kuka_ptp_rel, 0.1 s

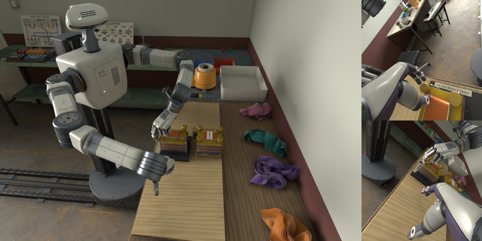R joints 91 34 -94 39 129 -100 -106, 628 -298 143, 0 1 -100, -41 91 1, 96, tips 15 -10 123, 24 103 125, 6 105 125, -10 40 66, -21 39 60. L joints 89 15 -90 81 117 -65 -52, 497 -84 133, 1 1 -100, 38 92 1, 35, tips 16 -22 124, 25 -72 125, 6 -72 125, -10 -41 59, -22 -40 53. Torso joints 618. Base. Camera 963 -698 807, -41 68 -61, 86 50 -2

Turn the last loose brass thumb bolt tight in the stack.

R: PTP_REL {A1 -0.04, A2 0.21, A3 0.01, A4 0.41, A5 -0.01, A6 0.20, A7 0.11}
L: PTP_REL {A1 3.00, A2 1.22, A3 -3.88, A4 4.16, A5 -4.23, A6 6.23, A7 12.42}
L: GRIP(34.6)
L: SET_ring({ring_x 0.1, ring_y 1.1, ring_z 0.7})
L: SET_little({little_x 0.2, little_y 0.9, little_z 2.5})
SET_torso({t1 1.1})
